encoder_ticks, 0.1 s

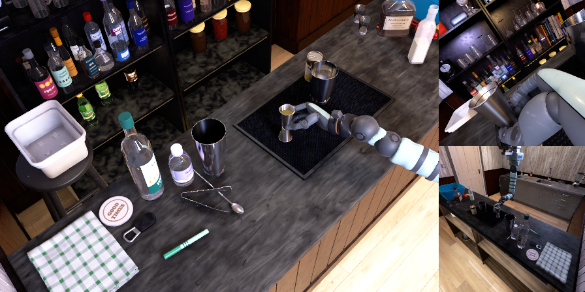R joints -17 3 105 3 -35 76, 572 201 95, 56 75 -35, 80 -60 0, 22, tips 15 26 124, 22 64 126, 5 62 125, -12 57 121, -30 57 109. Torso joints 512. Base. Camera 1 905 1088, 51 -38 -77, -67 -74 -8
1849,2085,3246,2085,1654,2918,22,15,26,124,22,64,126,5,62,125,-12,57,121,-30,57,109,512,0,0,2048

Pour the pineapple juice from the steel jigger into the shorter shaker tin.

1857,2071,3297,2119,1617,2903,7,17,44,119,21,52,122,5,59,124,-12,55,121,-30,57,109,512,0,0,2048
